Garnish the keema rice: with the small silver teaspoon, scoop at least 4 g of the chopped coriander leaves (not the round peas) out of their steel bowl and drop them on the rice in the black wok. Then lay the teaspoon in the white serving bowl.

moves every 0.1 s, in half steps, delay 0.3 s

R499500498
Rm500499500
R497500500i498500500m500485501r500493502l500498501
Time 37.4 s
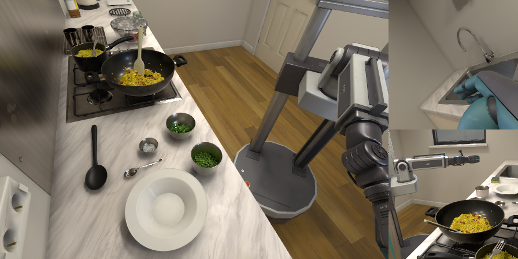C548 R619597260561525425424490435093t515490622i521603619m504605623r487605619l472601598e619589338

Ri496500500m500461494r500464501l501481507
Ri495500500m501442477r501442485l504457503
Rm502448466r503438464l509439482
Rm502469470r504460461l509451468
Ri499500500r503483471
Rm501497493r501496487l503492483
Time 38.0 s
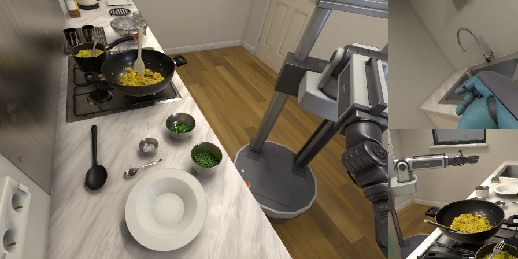C548 R619597260561525425424490435071t515490622i517603619m505548605r488548608l475560602e619589338

Rl502498494
R483502501503504498500t500501500i500499500r500499498
R461506502508512497500i500499500r500499498l501500498
R438508507513520497500
R418510512516526498500t500506501i500495501m500499499r500500498
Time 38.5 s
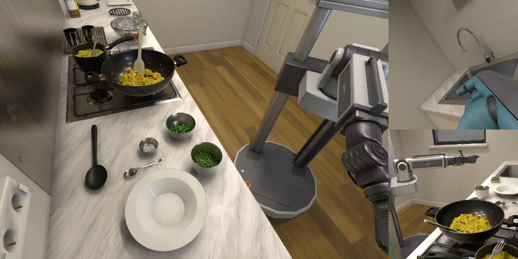C548 R618597260560526425424491436064t515490622i516603619m506537587r491532579l481532572e619589338

R407510516518528497500i500495502
R402512517518530494500t500506501
R400512521521532494500t500502500r500500501
R403512524521532494500t500498499i500502499m500501501
R402512527519532495500t500499499i500499500
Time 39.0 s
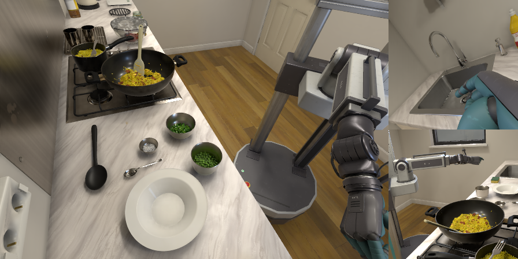C548 R595600263543535417411502455055t515496623i516598620m506536586r491531578l481532570e611585340

R402512530519532495500t500502499i500498500
R404512533519532495500t500504500r500500499
R404514536520532497500t500505500i500498501
R406512539520530497500t500503500i500496501
R408512540519530495500t500504500i500490502m500499498r500500498l501500500
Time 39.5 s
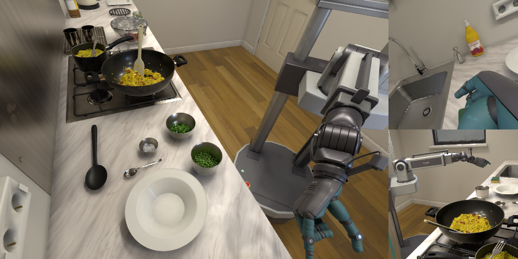C548 R570603270523547415403512481054t515497622i516596620m506537587r491531579l482532570e602580340

R410512544519530495500t500501500i499496501m500499500r500500499
R411512545521530494500t500503500l500500501
R414512548521530494500t500504497i500500497m500500501l500500501
R413512551519530495500i500498497
R416512554519530495500t500503496i500497494
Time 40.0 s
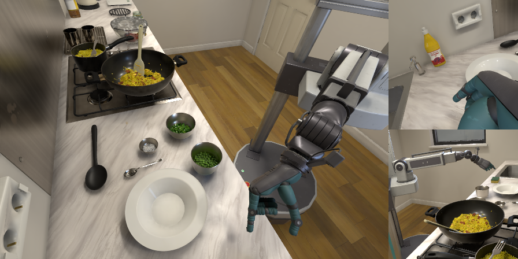C548 R544606282502562421402517511045t515502622i515589622m506536586r491531578l482532570e589576339

R418512557519530495500t500504500i500497500
R419512559519530495500t500511501i500489501m500499497r500499497l501500498
R422514559519528495500t500501498i500498496m500501500r499500500l501500500
R423514564519528495500t500500494i500499493r500500501
R424514565519530495500t500497493i500503492m500501501r500500501
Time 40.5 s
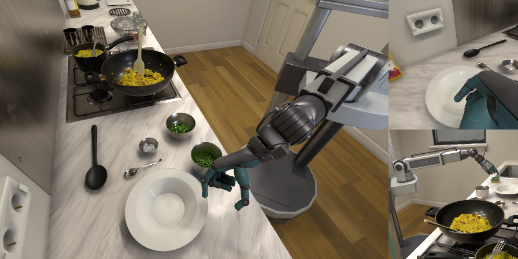C548 R520610298485574435410517540038t515508619i515586619m506536587r491531578l482532570e574573339

R428512567519530495500t499502492i500499493
R429514569519528495500t500503499i500497500
R431514571519528495500t500510498i501490498m500498497r500499497l501500498
R433514574519528495500t501503496i501498496m500499500r500500499l500500501
R437512573518526494500t501503495i501499494m500500501
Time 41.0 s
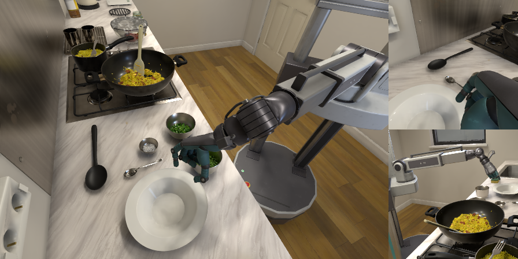C548 R499613317473585454425512565033t515512611i515582610m506537587r491531578l482532570e557571339

R442512569516524495500r500501501l500501502
R452510556515522496500t500499500i500500499
R467508543510516497500t500506498i501493497m500499497r500499497l501500498
R481504525506510498500t500501499i500499500m499500500r500499500l501500500
R493502510t501507497i501495498m500499498r500499498l501500499
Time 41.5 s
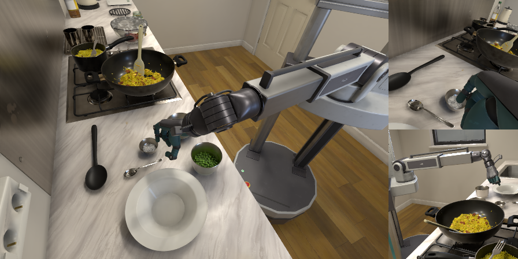C548 R481616337468591475443503582025t516517607i516578606m506536587r491532578l482532570e538573342

Rt500498500i499503501m500501502r500500501l500500502
Rt500498500m500501501
hold
hold
R500500497
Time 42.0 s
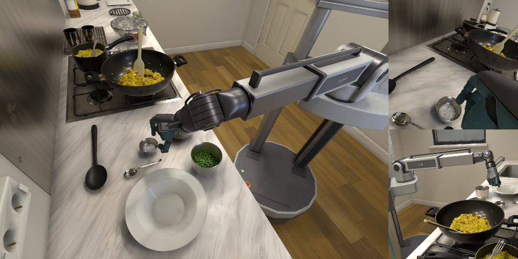C548 R478617343468593480449501586020t516521606i517575605m506536586r492531578l482532570e532574344

R501500494
hold
hold
R499502498i500499500
R488518494503496498500t500501500
R477536487505494494500t501504499i501496498m500499499r500500499l501501499
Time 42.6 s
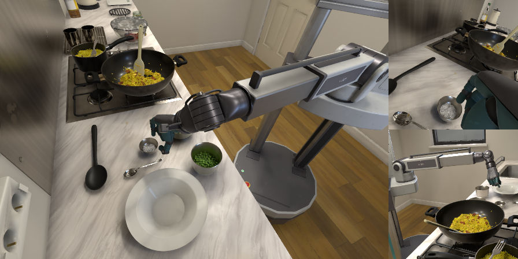C548 R478617342468593480449501586023t516518606i516578606m506537587r492531578l482532571e532574343

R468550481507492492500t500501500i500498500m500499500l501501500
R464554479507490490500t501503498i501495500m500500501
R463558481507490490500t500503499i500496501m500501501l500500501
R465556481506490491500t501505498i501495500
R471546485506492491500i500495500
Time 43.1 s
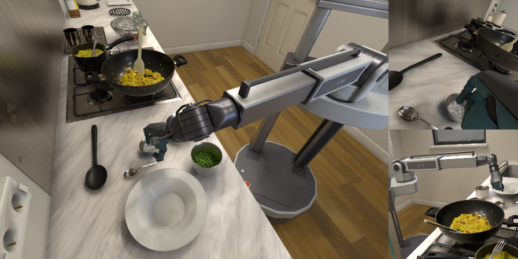C548 R472628339475595483443500582019t517521605i517574605m506536586r492531578l482532570e524581340

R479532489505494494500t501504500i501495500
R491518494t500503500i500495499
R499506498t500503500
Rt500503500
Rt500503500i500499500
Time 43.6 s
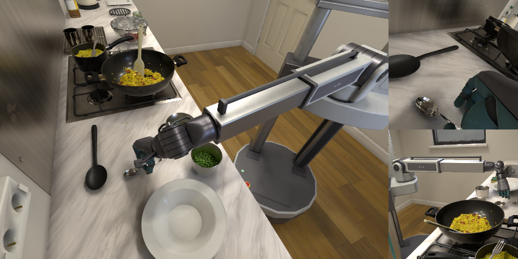C548 R465639335483598486438500579010t518527604i518567605m506537587r492531578l482532570e515590336

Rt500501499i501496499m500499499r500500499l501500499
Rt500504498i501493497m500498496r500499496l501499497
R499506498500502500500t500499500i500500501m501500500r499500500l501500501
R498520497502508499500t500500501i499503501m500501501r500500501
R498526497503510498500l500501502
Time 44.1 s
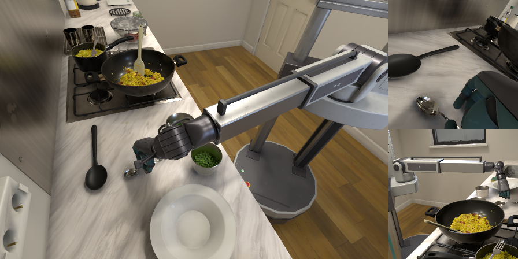C548 R465639335483597486438500579003t517531603i519562604m506536586r492531577l482532569e515590336

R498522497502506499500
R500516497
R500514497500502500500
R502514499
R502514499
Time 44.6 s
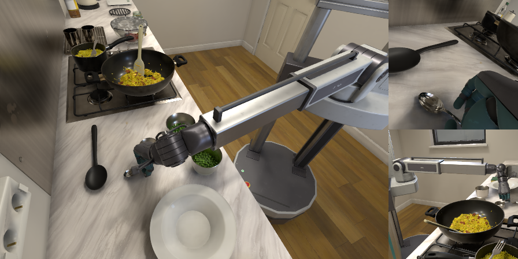C548 R465644335483598488443500582005t517531604i518565605m506537587r492531578l482532570e513594334

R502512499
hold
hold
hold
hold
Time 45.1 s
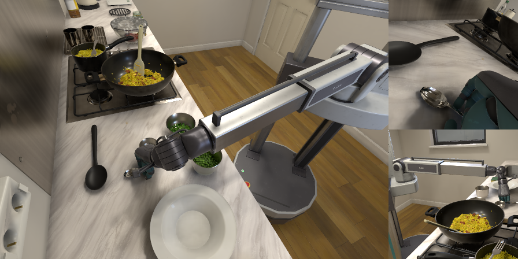C548 R465648335483598488443500582005t517531604i518565605m506537587r492531578l482532570e513597333

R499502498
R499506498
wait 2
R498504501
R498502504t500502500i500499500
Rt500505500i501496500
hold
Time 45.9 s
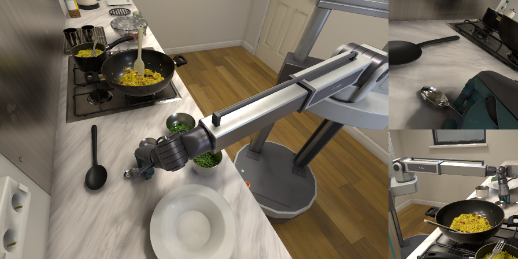C548 R465648335483598488443500582005t517531604i518565604m506537587r492531578l482532570e513598333

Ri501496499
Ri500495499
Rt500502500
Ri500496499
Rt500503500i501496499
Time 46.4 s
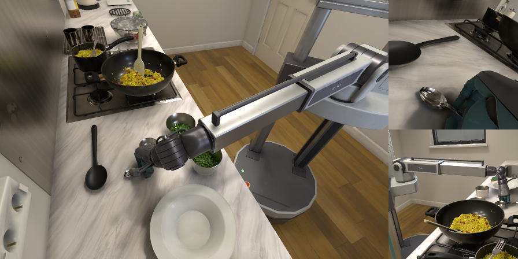C548 R464648336483598488443500582000t518535604i519561604m506537587r492531578l482532570e513598334

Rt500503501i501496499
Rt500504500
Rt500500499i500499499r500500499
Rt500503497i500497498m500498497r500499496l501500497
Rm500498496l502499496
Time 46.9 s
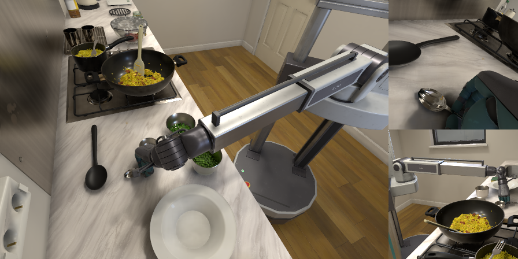C548 R464648336483598488443500582000t518538604i520555603m506537587r492531578l482532570e513598334

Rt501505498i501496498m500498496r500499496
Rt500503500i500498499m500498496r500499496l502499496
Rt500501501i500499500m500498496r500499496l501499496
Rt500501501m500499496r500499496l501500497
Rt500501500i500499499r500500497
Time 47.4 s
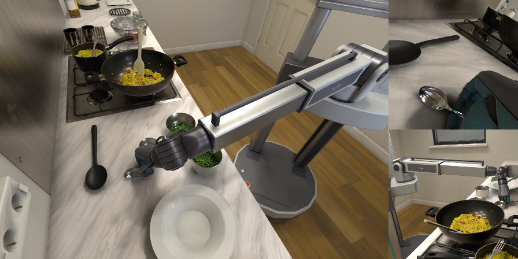C548 R464648336483598488443500582000t518540602i520552602m506535583r492530575l483531566e513598334

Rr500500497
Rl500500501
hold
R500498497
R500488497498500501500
